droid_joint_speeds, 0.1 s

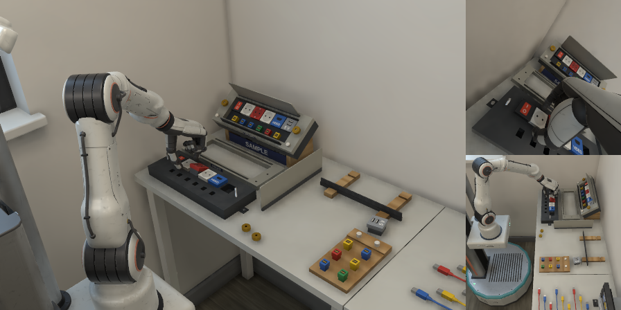R joints -42 9 115 -55 40 62, 535 326 64, 1 0 -100, 100 2 1, 31, tips 21 31 176, 21 103 178, 9 63 100, -14 58 88, -31 57 79. Torso joints 385. Base. Camera -303 -835 929, 57 64 -52, 71 -70 -8

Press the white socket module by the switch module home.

[-0.02, -0.06, 0.02, -0.53, -0.05, 0.50, 0.77, 0.000, 0.000, 0.000, 0.000, 0.000, 0.000, 0.000, 0.000, 0.000, -0.011, 0.002, 0.013, 0.000, 0.000, 0.000, -0.001, 0.000, 0.000, 0.00]
